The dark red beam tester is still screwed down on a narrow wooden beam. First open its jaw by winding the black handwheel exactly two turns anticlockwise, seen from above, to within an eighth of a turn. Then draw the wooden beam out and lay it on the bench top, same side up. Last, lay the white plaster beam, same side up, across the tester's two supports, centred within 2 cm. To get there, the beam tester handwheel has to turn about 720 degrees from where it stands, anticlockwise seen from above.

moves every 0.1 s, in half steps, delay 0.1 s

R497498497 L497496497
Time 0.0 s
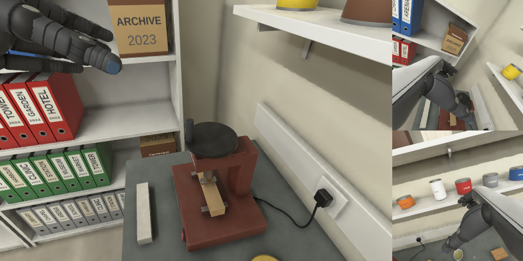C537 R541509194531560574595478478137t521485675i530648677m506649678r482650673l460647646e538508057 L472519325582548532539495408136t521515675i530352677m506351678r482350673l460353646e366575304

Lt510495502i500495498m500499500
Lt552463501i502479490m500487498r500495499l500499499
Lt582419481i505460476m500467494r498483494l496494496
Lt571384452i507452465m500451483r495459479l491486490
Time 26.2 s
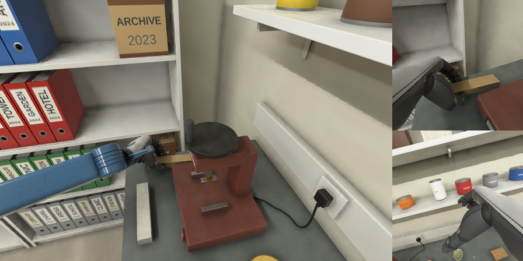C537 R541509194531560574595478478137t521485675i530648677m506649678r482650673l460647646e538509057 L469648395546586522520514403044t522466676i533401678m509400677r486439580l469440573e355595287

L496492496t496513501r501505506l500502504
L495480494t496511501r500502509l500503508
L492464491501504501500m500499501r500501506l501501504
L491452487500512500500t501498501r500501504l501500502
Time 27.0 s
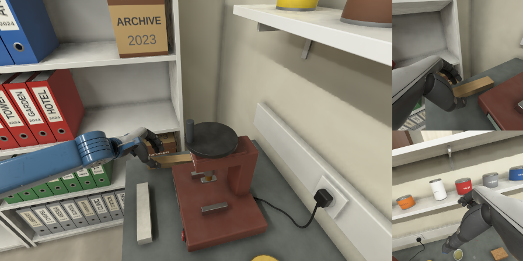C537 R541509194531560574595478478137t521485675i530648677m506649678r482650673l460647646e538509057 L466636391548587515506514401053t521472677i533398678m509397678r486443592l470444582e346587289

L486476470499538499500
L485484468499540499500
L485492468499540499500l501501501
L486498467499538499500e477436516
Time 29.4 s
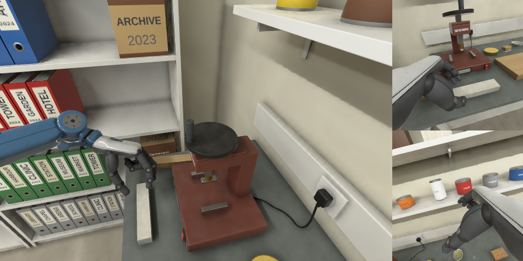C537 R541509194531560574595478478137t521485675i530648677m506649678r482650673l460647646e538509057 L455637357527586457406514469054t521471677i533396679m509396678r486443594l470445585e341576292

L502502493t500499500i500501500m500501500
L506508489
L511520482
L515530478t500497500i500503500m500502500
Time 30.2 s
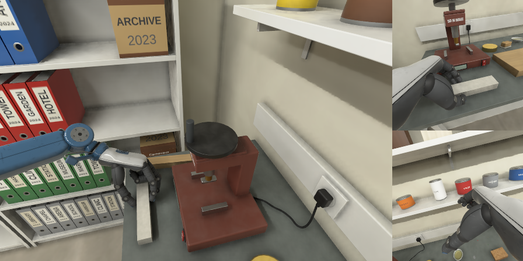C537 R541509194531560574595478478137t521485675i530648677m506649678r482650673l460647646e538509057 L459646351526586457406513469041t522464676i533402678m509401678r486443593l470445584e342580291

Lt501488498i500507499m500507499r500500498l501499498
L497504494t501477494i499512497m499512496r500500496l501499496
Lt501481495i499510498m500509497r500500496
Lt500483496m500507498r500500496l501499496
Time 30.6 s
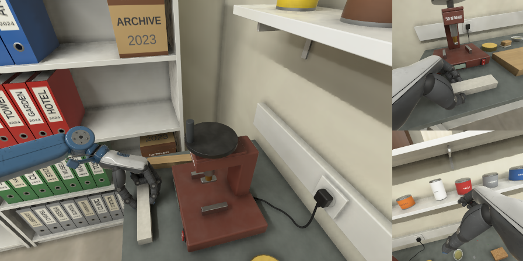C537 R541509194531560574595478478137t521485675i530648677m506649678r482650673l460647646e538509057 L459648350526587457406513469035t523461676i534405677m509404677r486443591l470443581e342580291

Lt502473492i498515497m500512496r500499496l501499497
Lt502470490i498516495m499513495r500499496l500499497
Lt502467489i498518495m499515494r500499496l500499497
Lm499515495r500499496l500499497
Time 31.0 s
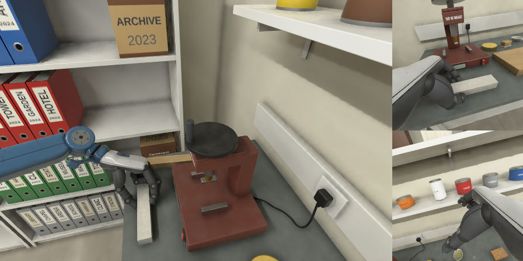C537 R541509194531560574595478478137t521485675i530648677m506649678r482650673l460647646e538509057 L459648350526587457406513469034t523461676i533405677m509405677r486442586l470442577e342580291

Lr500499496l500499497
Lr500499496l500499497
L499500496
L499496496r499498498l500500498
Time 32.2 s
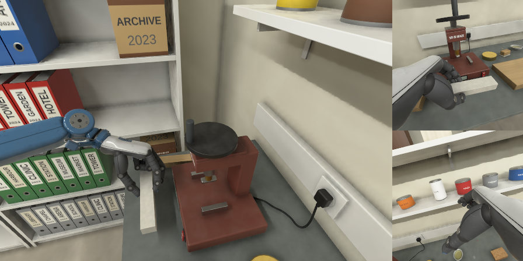C537 R541509194531560574595478478137t521485675i530648677m506649678r482650673l460647646e538509057 L466631351527586456406514470034t521461676i534406678m509405677r485440580l468441572e342574294

L587466516493502498500
L587476519
L581480518497500497500e580468541
L567488518e569474532
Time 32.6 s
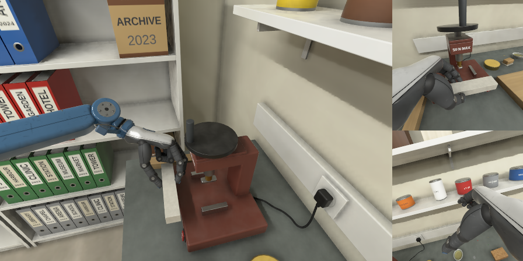C537 R541509194531560574595478478137t521485675i530648677m506649678r482650673l460647646e538509057 L482626354526584452405512471034t521461676i534406678m509405677r485440580l468441572e357568304

L550492517t505467489r500499499
L533496513
L521496508
L508496500
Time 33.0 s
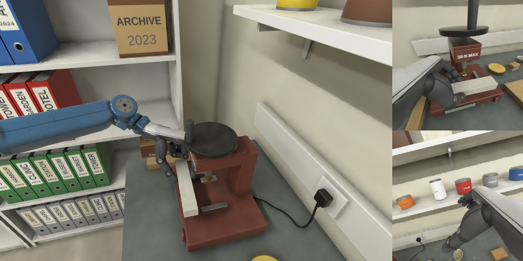C537 R541509194531560574595478478137t521485675i530648677m506649678r482650673l460647646e538509057 L494625359526583451405513471034t522461676i534406678m509405677r486439579l468441572e369565309

hold
hold
hold
hold
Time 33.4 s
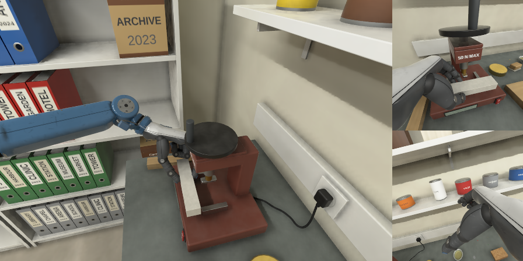C537 R541509194531560574595478478137t521485675i530648677m506649678r482650673l460647646e538509057 L495625359527583452405513470034t522461676i534406678m509405677r486439579l468441572e370565309

hold
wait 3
L500500497499498501500
L506504500497498503500
L510510502497498503500
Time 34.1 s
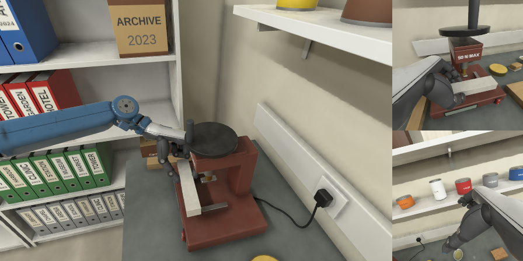C537 R541509194531560574595478478137t521485675i530648677m506649678r482650673l460647646e538509057 L496626359527583452406513470034t522461676i534406678m509405677r486439579l468441572e370565309

L514508504499498501500
L514508501
L514502501500498500500
L516498499
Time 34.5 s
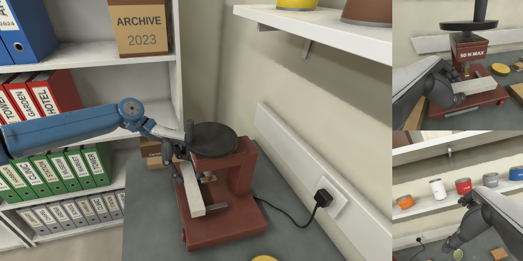C537 R541509194531560574595478478137t521485675i530648677m506649678r482650673l460647646e538509057 L498629360526583450406511469034t522461676i534406678m509405677r486439579l468441572e374567309

L520496504
L529496506500500500500
L538496506
L538496506
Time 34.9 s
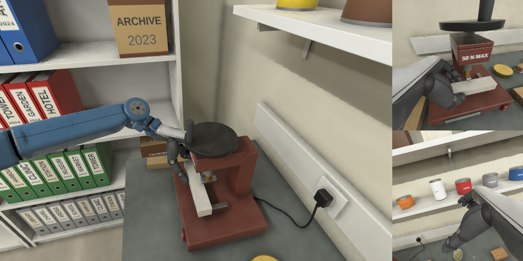C537 R541509194531560574595478478137t521485675i530648677m506649678r482650673l460647646e538509057 L503629361526583450406510469034t522461676i534406678m509406677r486439579l468441572e380569309

L534496505e551508500
L523498501
L511498501
L501498499
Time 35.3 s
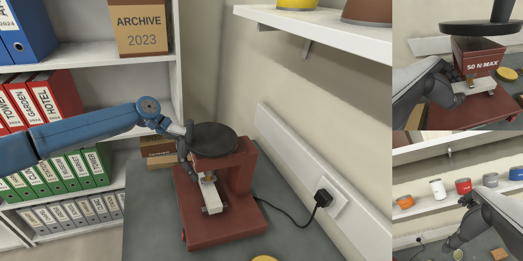C537 R541509194531560574595478478137t521485675i530648677m506649678r482650673l460647646e538509057 L510629363525583450406510469034t522461676i534406678m509406677r486439579l468441572e389570310

hold
hold
L497494497
hold
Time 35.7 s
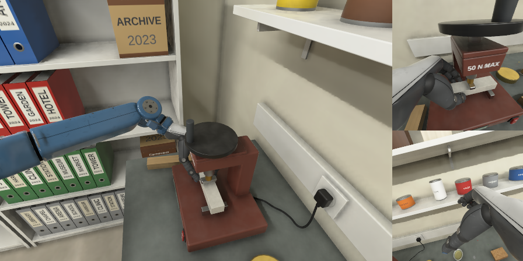C537 R541509194531560574595478478137t521485675i530648677m506649678r482650673l460647646e538509057 L511629363526583451406510469034t522461676i534406678m509406677r486439579l468441572e389570310

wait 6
L497496497500500500500t503476493i498513496m500510497
Lt501493498i499504499m500503499
Lt500501500i500499500m500499500
hold
Li500499500m500499500
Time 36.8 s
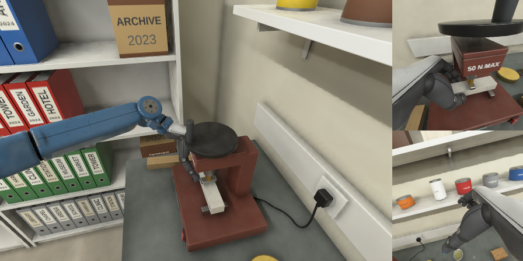C537 R541509194531560574595478478137t521485675i530648677m506649678r482650673l460647646e538509057 L511629363526583451406510469038t522464676i534404678m509404677r486439579l468441572e389570310

Lt500500499i500499500m500499500r501500500l499500500
Lt500503500i500497500m500497500
Lt500506500i500494500m500494500r500501502l500501502
Lt499506501i500495500r499503509l502503507
Lt499503501m500497501r499501507l502502505
L497494497t499502500i500498500m500498500r500501504l502502508
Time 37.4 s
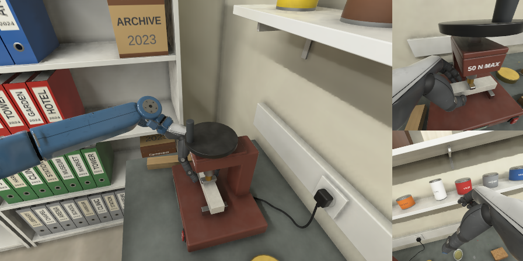C537 R541509194531560574595478478137t521485675i530648677m506649678r482650673l460647646e538509057 L511629363526583451406510469049t522469676i534399678m509398677r486441582l468442574e389570310

L494490500t500504500i500495500m500495500r500500503
L493482507t500508500i500492500m500492500l501501506
L488468516t500509500i500492500m500492500r500500503l500500503
L480450526t500506500r500500503
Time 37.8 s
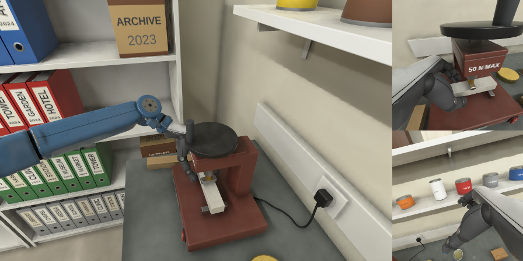C537 R541509194531560574595478478137t521485675i530648677m506649678r482650673l460647646e538509057 L510628364526583451406510469059t521473676i534393678m509393677r486442589l470444582e389569310

L470436535m500498500r500500503
L458428543i500499500l501500501
L446426548r500501502
L438426551
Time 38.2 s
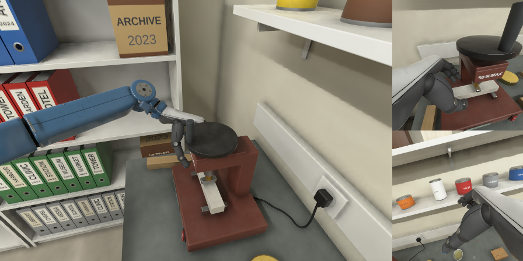C537 R541509194531560574595478478137t521485675i530648677m506649678r482650673l460647646e538509057 L505617372526583451406511468070t521479676i534388678m509388677r486442592l469444584e389563312

L439434546
L444442540r500500501
L459460526
L474474516
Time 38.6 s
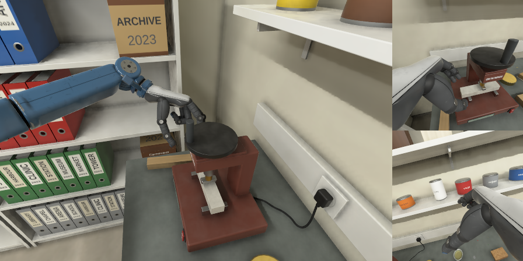C537 R541509194531560574595478478137t521485675i530648677m506649678r482650673l460647646e538509057 L494603382526583451406511468070t521479676i534388678m509388677r486443593l470444585e388556314

L489488502
hold
L496496493
hold
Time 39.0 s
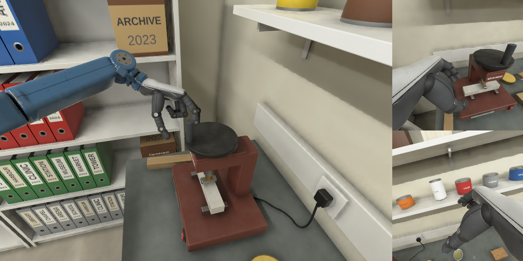C537 R541509194531560574595478478137t521485675i530648677m506649678r482650673l460647646e538509057 L491600385526583451406511468070t521479676i534388678m509388677r486443594l470444585e388554315

hold
hold
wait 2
L499496493
hold
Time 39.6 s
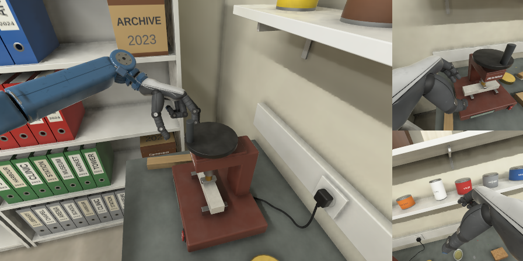C537 R541509194531560574595478478137t521485675i530648677m506649678r482650673l460647646e538509057 L491600385526583451406510469070t521479676i534388678m509388677r486443594l470444585e388554315

hold
hold
hold
hold
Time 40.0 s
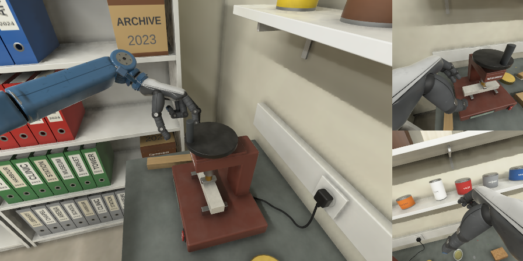C537 R541509194531560574595478478137t521485675i530648677m506649678r482650673l460647646e538509057 L491600384526583451406510469070t521479676i534388678m509388677r486443594l470444585e388554315

hold
hold
hold
hold
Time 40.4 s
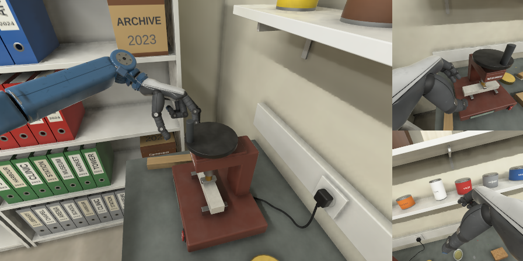C537 R541509194531560574595478478137t521485675i530648677m506649678r482650673l460647646e538509057 L491600384526583451406510469070t521479676i534388678m509388677r486443594l470444585e388554315

hold
hold
hold
hold
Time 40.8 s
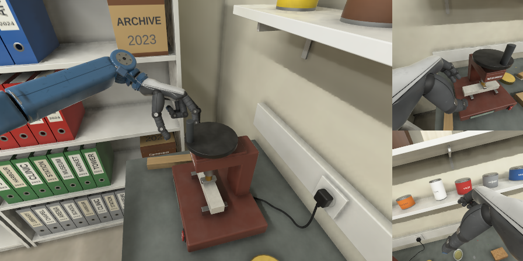C537 R541509194531560574595478478137t521485675i530648677m506649678r482650673l460647646e538509057 L491600384526583451406510469070t521479676i534388678m509388677r486443594l470444585e388554315

done
